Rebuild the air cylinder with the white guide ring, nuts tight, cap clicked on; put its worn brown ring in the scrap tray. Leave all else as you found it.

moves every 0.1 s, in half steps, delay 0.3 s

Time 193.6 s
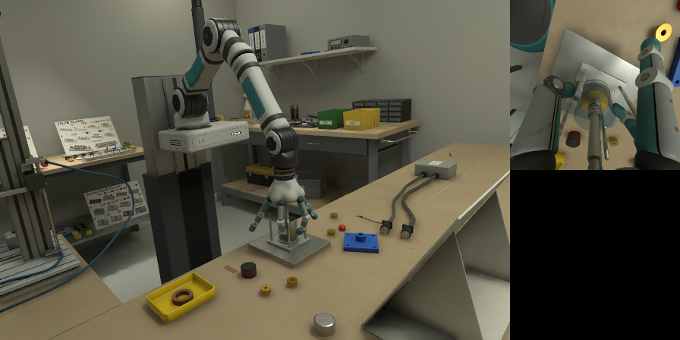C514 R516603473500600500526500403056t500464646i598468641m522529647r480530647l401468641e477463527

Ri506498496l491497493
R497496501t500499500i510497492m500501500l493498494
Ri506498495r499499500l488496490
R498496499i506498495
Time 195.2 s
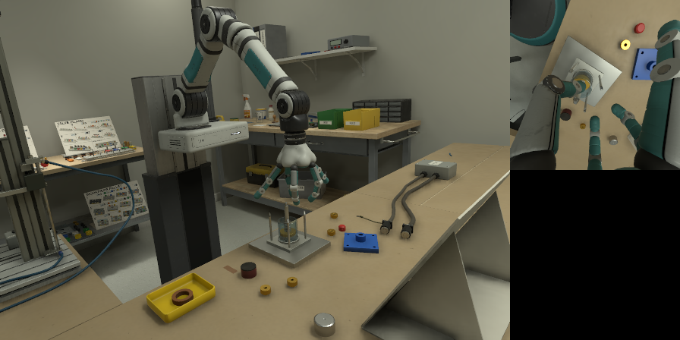C514 R527580472500600500538500408054t500465647i613463629m521528647r479528647l389464631e475453535

R602560491499468497500t500506498i498501503m496495498r504496498l500499500
R588558492499472497500t500502500i501500500m500499500r501498500l498499498
R569550493499478497500t500503499i499501501m499498499r502497499l499500499
R544538495499486497500t500498501i501500499m501501501r499501501l498500498
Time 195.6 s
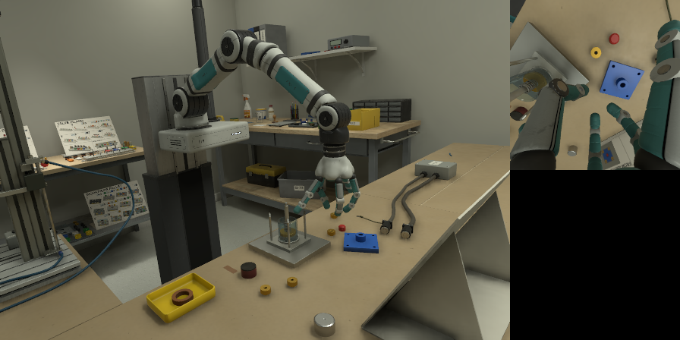C514 R550589470499600500558501419042t500471646i613463629m517523646r483524647l389464631e490471531

R524524498499492497500t500501500m499500500r500499500l499500499
R507510498t500505498i500500499m497496498r503496498l503501502
Rt500500501i503499497m500499500r500499500l500500499
Rt500498501m501502501r499501501l499499499
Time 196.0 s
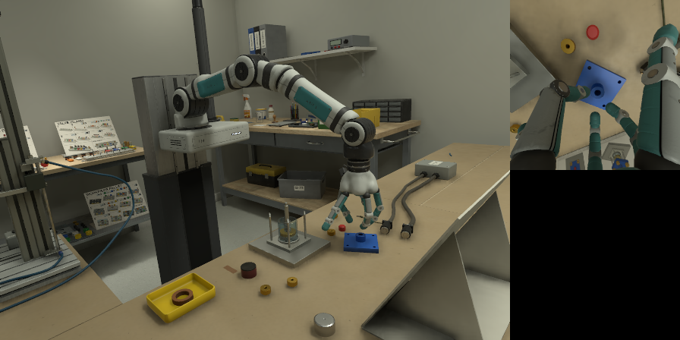C514 R565601469499600500571501430037t500474645i610464632m515521646r484522646l388464630e498490530

Rt500496502i504499496m502503502l497499498
Ri504499496
hold
Ri502499498
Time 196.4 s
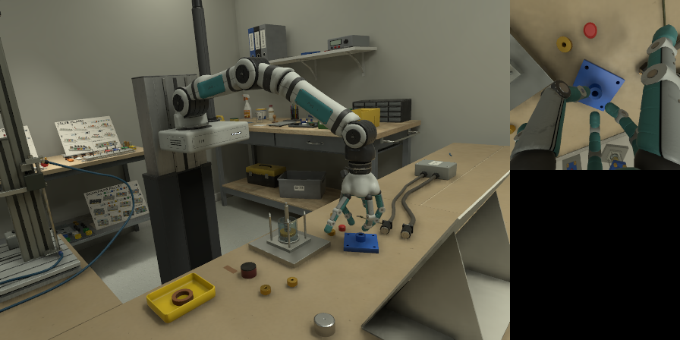C514 R567602469500600500572500431036t500474646i610464632m515521646r484521646l388463629e499492530

hold
R497508501
R497528501i504499496
R497542501
R497540501
R497528501
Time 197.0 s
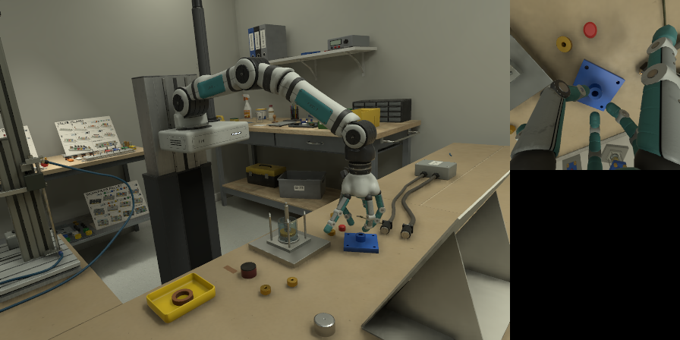C514 R567603469500600500572500431038t500472647i609464632m516522647r484522646l387463629e499493529

hold
hold
Rt500502500i503499497m499498500r501499500
Rt500505500m497496500r503496500
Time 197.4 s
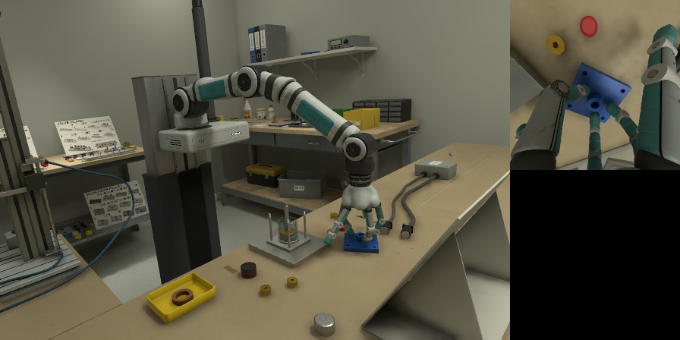C514 R567611469500600500572500431038t500472647i610465632m516522647r484522646l387463629e500499529

Rt500505500m497496500
Rt500506500m497496500r503496500
Rt500505500m497495500r503496500
Rt500505500m497495500r503496500
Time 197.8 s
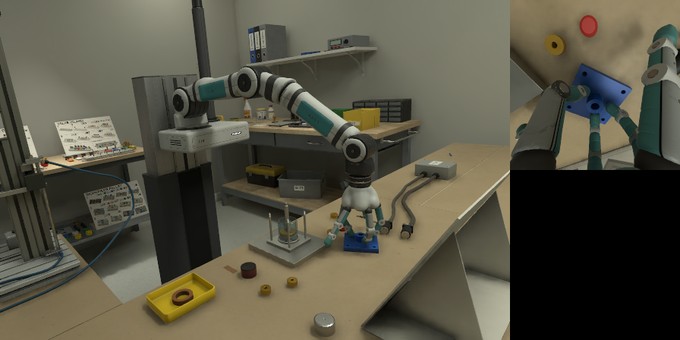C514 R567611469500600500572500431035t500474647i610465632m515521647r485521647l387463629e500499529

Rt500501500m498497500r501500500
Rt500505497i502499498m497497497r502497497l501500501
Rt500509495i499500501m495494495r505494496l504501503
Rt500512493i496501504m494492494r506491495l507502506
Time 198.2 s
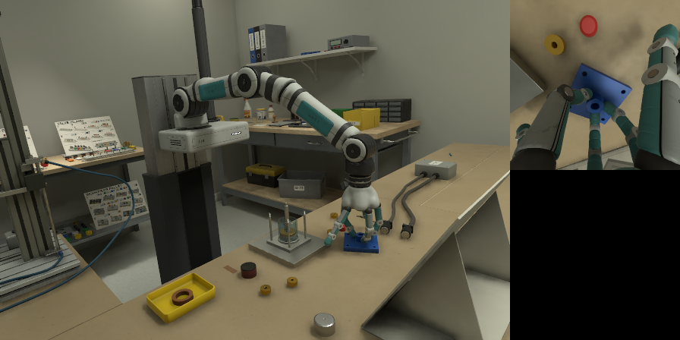C514 R567611469500600500572500431026t500480647i610464632m512517647r487517647l387463629e500499529

Rt500511494i494502505
Ri493502505l506502505
Ri494502505m494492495r506493496l506502505
Ri494502504l506502505
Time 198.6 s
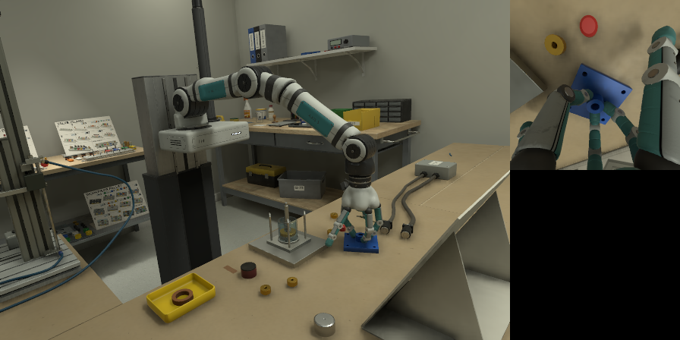C514 R567612469500600500572500431023t500481646i609465633m512516647r488516646l391464632e500499529

Ri494502504l506502504
R498494499
R496476500t500510495i496501502l502501501
R494450500i497501502l503501502
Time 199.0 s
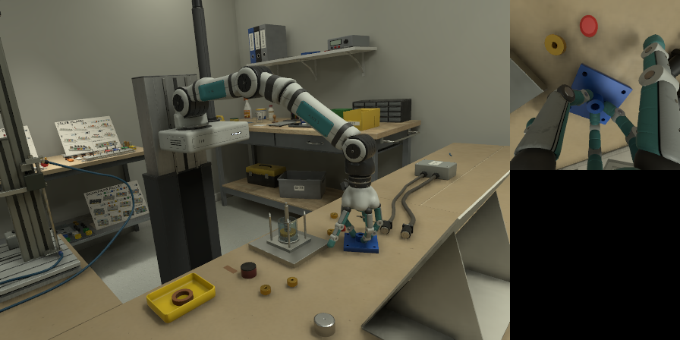C514 R567612469500600500572500431023t500481646i600468640m512516646r488516646l398467639e500499529

R480418501500504500500i497501502r506492495l504501502
R462398505500510500500
R438394505500518500500
R418402508502524501500l503501501
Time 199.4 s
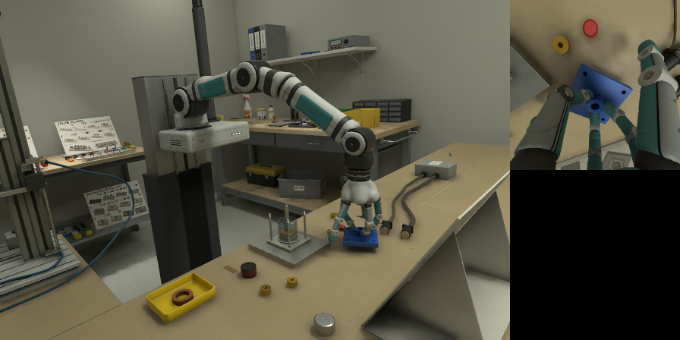C514 R566605469500600500572500430023t500481646i595469643m512516647r488516646l403468641e499495529

R405416510502530501500l504501502
R394428510502532501500
R387442511502534501500
R385452511502536501500l502501501
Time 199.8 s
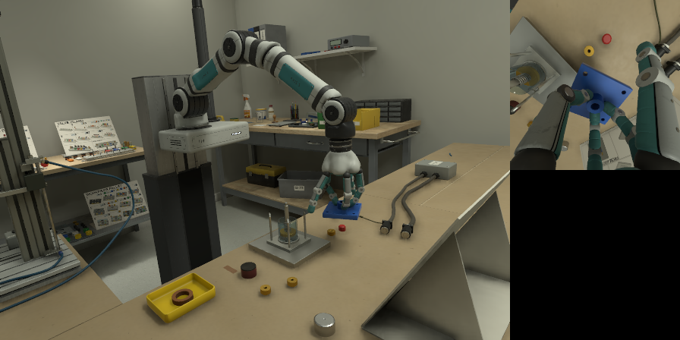C514 R552584470501600500561499421023t500481646i594470644m512516646r488516646l408470644e491471532

R391468511499534502500
R405484510499528502500
R433502507502520501500
R461514503502512501500
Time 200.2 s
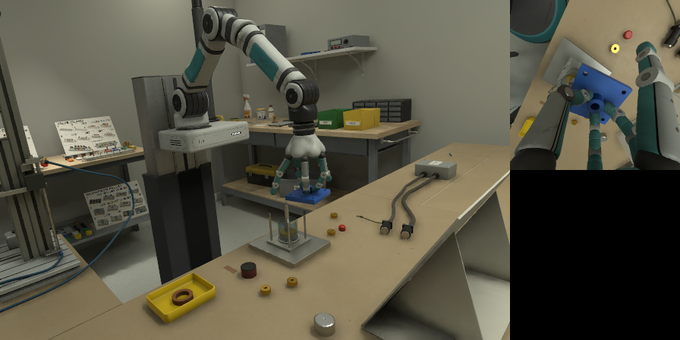C514 R528573472501600500538499408023t500481646i594470644m512516646r488516646l410471645e477452537

R482512502
hold
hold
R497496501
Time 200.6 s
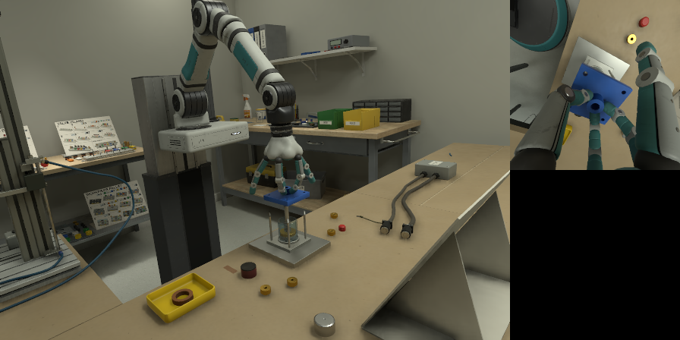C514 R516573473501600500526500404023t500481646i594470644m512516646r488516646l411471645e470447538

hold
Ri501500499m493492495r507493496
hold
hold
R498508499i498501501r507493495
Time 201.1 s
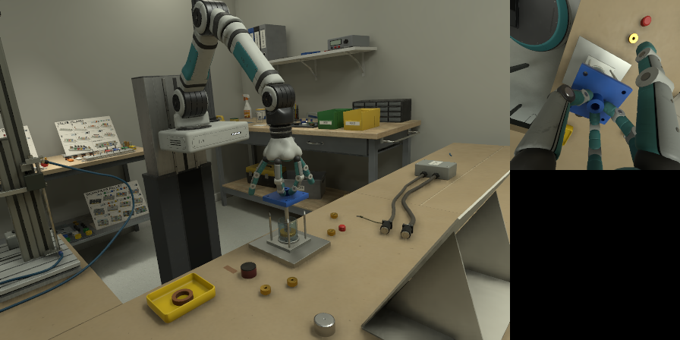C514 R515574473500600500526500403023t500481646i594470644m512516646r488516646l411471645e470447538

R499520497500498500500
R498526499
R498524499i498500501
R497526501
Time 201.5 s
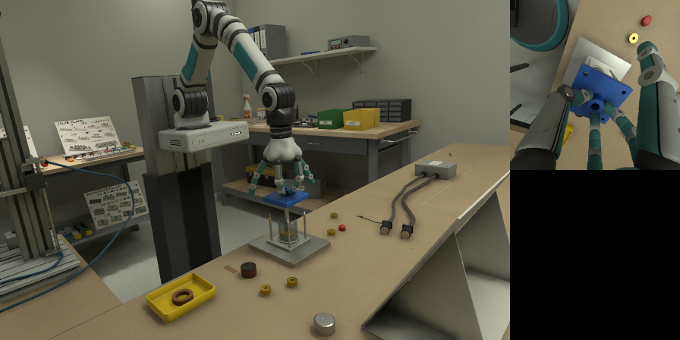C514 R515575473500600500526500403023t500481646i594470643m511516647r488516647l411471645e470447538

R497526501
R499526502
R499526502
R497526501
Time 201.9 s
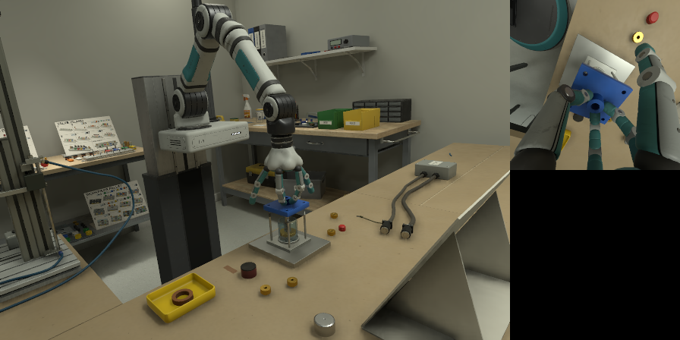C514 R515582473500600500527500404023t500481646i592470644m512516647r488516646l411471645e472451535

R497524501
R498512499
hold
hold
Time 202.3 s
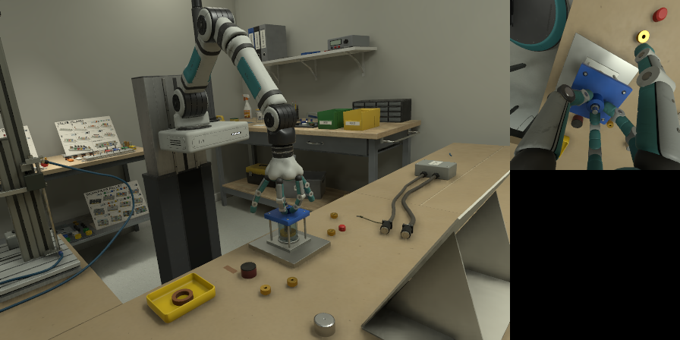C514 R515588473500600500527500404023t500481646i591470645m512516647r488516646l411471645e473454533

R497500501t500508496m495494496r505495496
Rt500503499m498498499r502498499
R499498502t500499500m500501500r500501500
hold
Rt500499500m500501500r500501500
Rt500499500m501501500r500501500
Rt500497500m502502500r498502500
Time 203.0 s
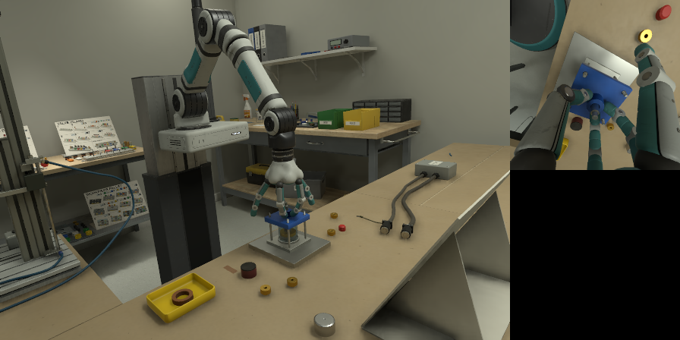C514 R516590473500600500527500404026t500480647i591470645m512517647r487517647l411471645e474455532

Rt500496500m503503500r497504500
Ri501500499r498503500l498500499
Rt500498500i511496493m501502500r499501500l488496493
Ri515495490l485495491
Rt500499500l485495490
R497496501i511497492l488496491
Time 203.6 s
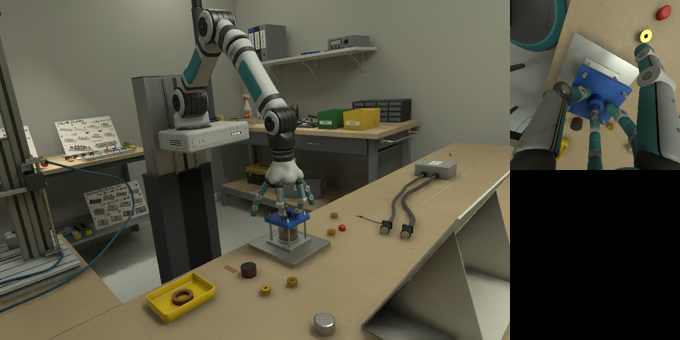C514 R516590473500600500527500404034t500475647i592470644m515520647r485521647l410471645e474455532

Ri508498493l491497493
R498492499i506498495l494498495
R498478499l497499497
R499458502500498500500i502499498
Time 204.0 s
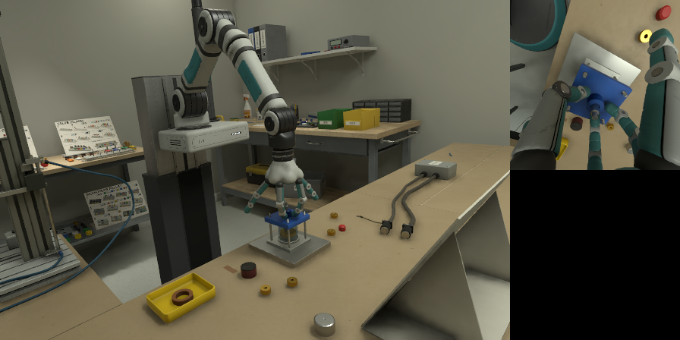C514 R516590473500600500527500404035t500474647i606465635m515521647r485521647l394466635e474455532

R505438504500488500500l497499497
R514432509500474500500t500501500m500499500l497499497
R532454516500448500500r501499500l496499496
R549486523500422500500l497499497
